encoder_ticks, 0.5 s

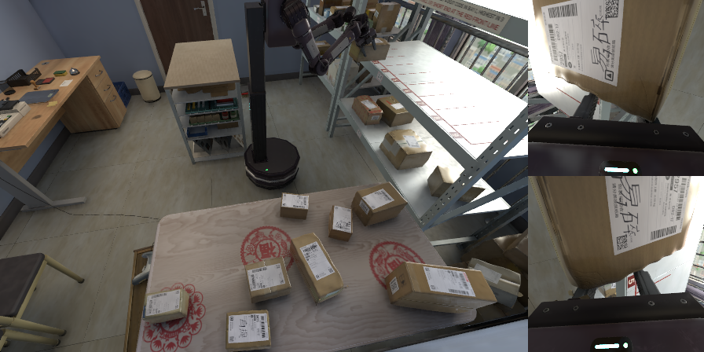R joints 29 3 -24 97 -8 -91 -58, 627 -73 1122, 56 0 -83, 83 1 56, 54. L joints 28 3 -22 98 -17 -91 -50, 624 81 1121, 56 1 -83, -83 -1 -56, 53. Torso joints 882. Base. Camera -273 -1506 1681, 8 66 -75, 99 -15 -2
2373,2079,1770,3155,1959,1011,1385,54,2366,2080,1801,3162,1851,1010,1475,53,882,0,0,2048

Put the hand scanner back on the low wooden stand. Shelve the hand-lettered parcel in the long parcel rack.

2380,2081,1747,3158,1964,1011,1399,54,2379,2085,1772,3160,1861,1008,1497,53,882,24,0,2048
